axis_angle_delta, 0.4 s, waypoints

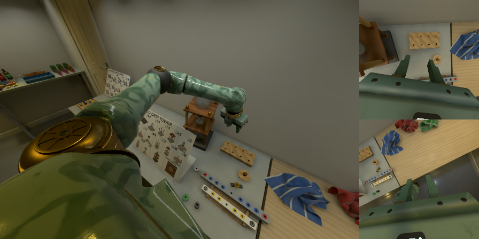R 335 -395 502, 38 0 -92, 0 -100 0, 34. L 575 238 278, 38 -4 -93, -5 -100 2, 46. Base. Head 51 40. Camera 85 66 704, 48 59 -65, 78 -63 0

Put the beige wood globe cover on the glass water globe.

right position: 0.0 0.0 0.0
left position: -0.2 -10.6 -10.2; rotation: -0.02 -0.50 -0.86 10.1
base: 0.0 0.0 0.0
